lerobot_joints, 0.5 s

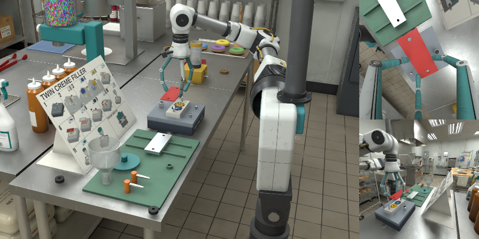R joints 119 89 -96 106 -85 108 -96, 389 -456 145, 1 0 -100, 41 -91 0, 65, tips 0 -37 198, 41 23 200, -30 14 198. Torso joints 321. Base. Camera 101 1039 808, 16 -87 -46, -98 -20 2
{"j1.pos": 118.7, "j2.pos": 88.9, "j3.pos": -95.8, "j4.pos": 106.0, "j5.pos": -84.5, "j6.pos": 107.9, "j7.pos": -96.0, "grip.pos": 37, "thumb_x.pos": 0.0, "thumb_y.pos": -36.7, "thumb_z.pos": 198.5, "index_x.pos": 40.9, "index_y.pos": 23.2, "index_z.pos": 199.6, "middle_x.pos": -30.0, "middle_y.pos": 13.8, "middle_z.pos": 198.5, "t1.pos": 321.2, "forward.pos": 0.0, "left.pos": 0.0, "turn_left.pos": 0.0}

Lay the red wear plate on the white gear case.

{"j1.pos": 116.5, "j2.pos": 93.4, "j3.pos": -95.9, "j4.pos": 106.3, "j5.pos": -87.3, "j6.pos": 106.5, "j7.pos": -100.8, "grip.pos": 29, "thumb_x.pos": 0.0, "thumb_y.pos": -30.1, "thumb_z.pos": 197.4, "index_x.pos": 21.1, "index_y.pos": 11.0, "index_z.pos": 195.6, "middle_x.pos": -19.4, "middle_y.pos": 14.9, "middle_z.pos": 197.1, "t1.pos": 321.2, "forward.pos": 0.0, "left.pos": -0.1, "turn_left.pos": 0.0}
